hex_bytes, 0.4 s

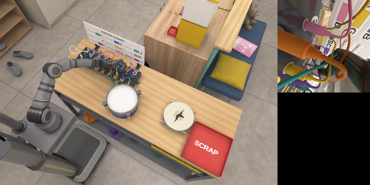R -96 1162 785, 77 44 -46, 56 -11 82, 2, tips 9 28 104, 13 48 106, 5 38 53. Base. Camera 1259, 0 89 45, 100 0 0

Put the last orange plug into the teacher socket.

8187FA80F800800800FFF80081E7F38067DA7E7800800800800800800
